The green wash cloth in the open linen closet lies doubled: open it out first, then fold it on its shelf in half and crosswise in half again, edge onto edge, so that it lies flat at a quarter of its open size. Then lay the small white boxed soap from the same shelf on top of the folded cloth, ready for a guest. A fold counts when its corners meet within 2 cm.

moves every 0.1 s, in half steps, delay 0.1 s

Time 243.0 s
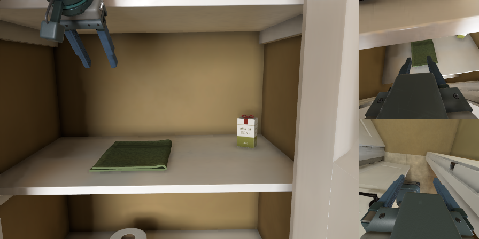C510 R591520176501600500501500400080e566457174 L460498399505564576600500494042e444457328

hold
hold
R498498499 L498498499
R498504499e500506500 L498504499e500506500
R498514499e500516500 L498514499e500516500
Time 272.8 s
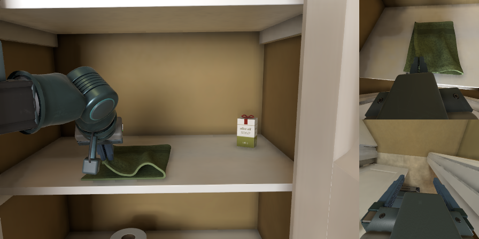C510 R591572176501600500501500400080e566509175 L456549406491564577599500511003e449509336

L464514488490520498500
L474514490489516500500
L484510493491510500500
L491504496
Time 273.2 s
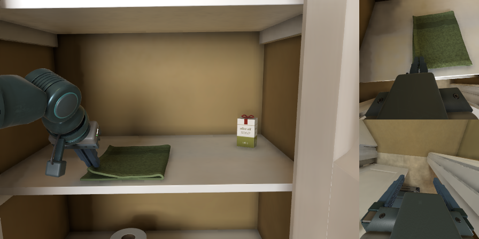C510 R591572176501600500501500400080e566509175 L450552404501569572600500499003e439509335

L496500498
hold
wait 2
L498498499500500500513
L497498501
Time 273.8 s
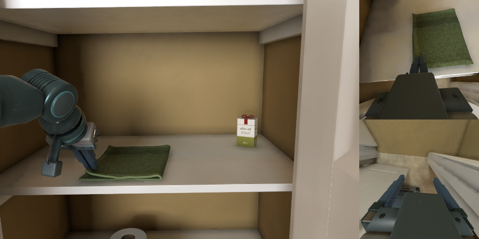C510 R591572176501600500501500400080e566509175 L450553404501570572600500499003e439509336

L496496500
L495494498501500498519
L495484498507500499500
L496472500515502500530
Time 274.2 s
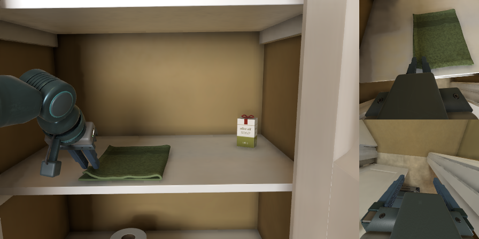C510 R591572176501600500501500400080e566509175 L449552404501568573600500499022e438509335

L502468510517504501500
L513470525515506500522
L529482548507512499500
L540496567501520498513
